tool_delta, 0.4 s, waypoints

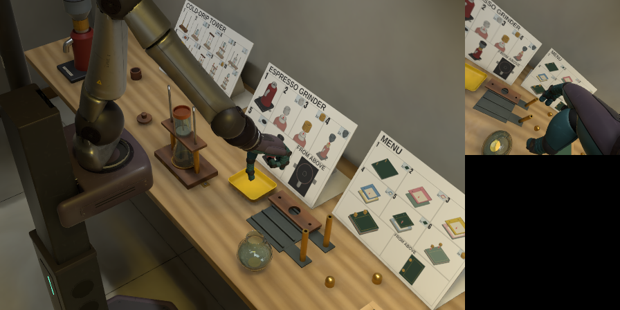R 83 1037 1142, 2 100 -2, 85 -1 52, 71, tips 15 4 124, 24 89 126, 7 90 126, -10 40 66, -22 39 59. Base. Camera 1377, 0 65 76, 100 0 0

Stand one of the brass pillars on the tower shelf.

R500500500500500500499t500501500i500500500m500500500r500500500l500500499 B495435500
